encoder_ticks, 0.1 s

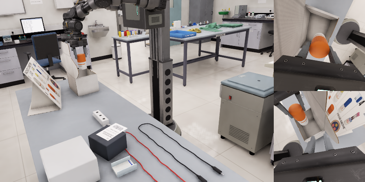R joints 92 39 -110 94 -31 8 -106, 619 -147 282, 26 60 -76, 95 -30 9, 28. L joints 100 -6 -123 67 -62 22 -99, 587 23 249, 0 0 -100, -100 -9 0, 58. Torso joints 887. Base. Camera 983 1519 580, -45 -81 -38, -86 51 -6
3099,2487,796,3119,1693,2135,840,28,3185,1984,651,2815,1343,2295,920,58,887,0,0,2048

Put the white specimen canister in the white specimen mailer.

3180,2356,706,2905,1545,2314,716,28,3179,1969,638,2778,1352,2309,889,48,887,0,0,2048
